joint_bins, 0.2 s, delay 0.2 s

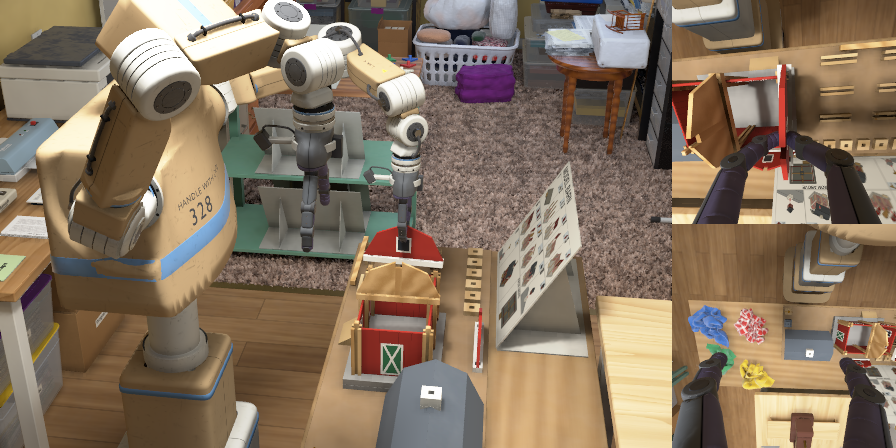R joints 157 18 -126 93 -85 61 57, 336 -234 535, 0 0 -100, 0 100 0, 126, tips 0 -74 146, 0 74 147. L joints 105 38 -113 93 -72 13 53, 421 294 235, 0 -6 -100, 3 100 -6, 0, tips 0 8 145, 0 -7 146. Torso joints 621. Base. Camera 574 -1473 1181, -15 87 -46, 99 16 -1

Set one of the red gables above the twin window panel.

128 128 128 128 128 128 128 255 128 128 128 128 128 128 127 128 128 127 129 127 128 1 128 128 128 128 128 128 128 128 128 128
